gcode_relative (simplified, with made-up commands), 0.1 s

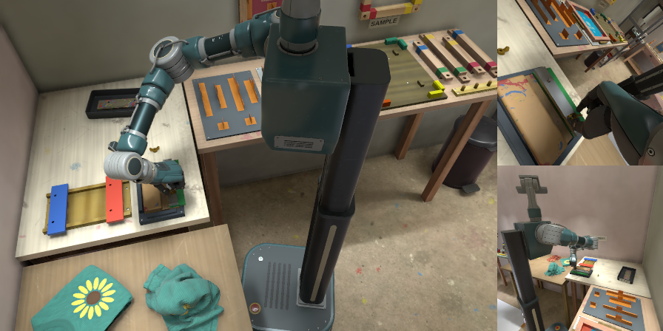R 381 34 75, -1 1 -100, -69 -73 0, 7, tips 15 31 124, 16 62 125, 6 44 74, -10 40 66, -21 39 59. Base. Camera 60 687 1005, 9 -63 -77, -99 -12 -1

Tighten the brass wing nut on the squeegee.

G91 G1 X0.3 Y0.2 Z-1.5 A-0.1 B0.0 C-7.7 S6.5
